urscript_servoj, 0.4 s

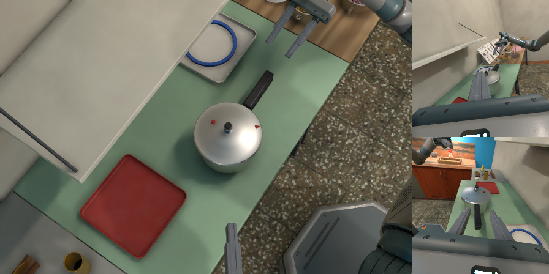R joints 41 39 -16 102 -76 86 -42, 596 -172 1046, 5 89 -45, 100 -8 -4, 56. L joints -32 50 57 141 121 -53 137, 390 333 1143, 63 -76 -14, -78 -61 -16, 0. Torso joints 699. Base. Camera 263 538 2251, 25 -29 -92, -79 -61 -3
servoj([0.7091, 0.6727, -0.2843, 1.7802, -1.3188, 1.4974, -0.7335]) # right
rq_move(144) # right
servoj([-0.5634, 0.8774, 0.9889, 2.4529, 2.1149, -0.9205, 2.3951]) # left
rq_move(255) # left
set_torso([0.699])
set_base([0.000, 0.000, 0.0000])

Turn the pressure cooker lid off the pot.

servoj([0.6957, 0.6444, -0.3732, 1.6139, -1.3562, 1.5901, -1.0206]) # right
rq_move(143) # right
servoj([-0.5635, 0.8766, 0.9896, 2.4530, 2.1159, -0.9213, 2.3943]) # left
set_base([0.000, 0.000, -0.0003])
